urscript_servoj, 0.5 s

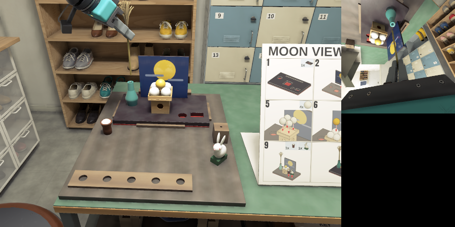R joints -55 -20 110 3 46 -5, 367 451 242, 37 60 -71, -85 53 0, 5. Camera 729 -166 433, -31 79 -53, 93 36 0
servoj([-0.9575, -0.3486, 1.9158, 0.0564, 0.7962, -0.0813])
rq_move(245)

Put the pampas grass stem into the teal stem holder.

servoj([-0.9675, -0.3512, 1.9286, 0.0515, 0.7861, -0.0705])
